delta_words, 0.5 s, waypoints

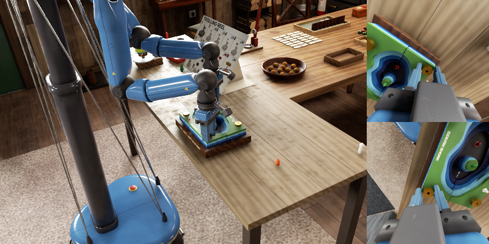R 31 750 1057, 0 100 0, 53 0 85, 33. L 64 750 1309, 0 100 0, 63 0 78, 33. Base. Camera 830, -4 54 84, 100 8 0

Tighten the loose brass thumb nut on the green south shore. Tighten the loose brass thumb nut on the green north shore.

R down 1 away 1 ccw 2 close 33 L right 0 ccw 3 close 33 B500500500
